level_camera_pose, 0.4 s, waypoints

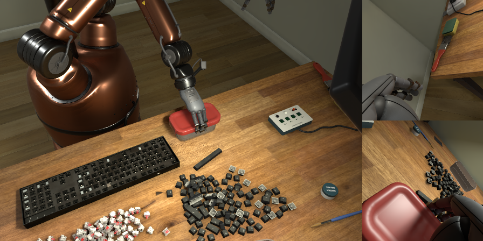R 48 716 673, 2 100 5, 44 4 -90, 81, tips 13 -18 100, 17 84 105, 3 84 105, -11 83 102. L 283 566 1098, 0 100 0, -97 0 24, 81, tips 13 10 103, 18 -89 104, 3 -89 105, -11 -90 102. Camera 770, 0 73 68, 100 0 0
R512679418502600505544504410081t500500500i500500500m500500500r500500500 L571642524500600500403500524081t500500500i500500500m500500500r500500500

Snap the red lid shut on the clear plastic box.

R512682418502600505544504410074t501533505i500484503m500487500r500495501
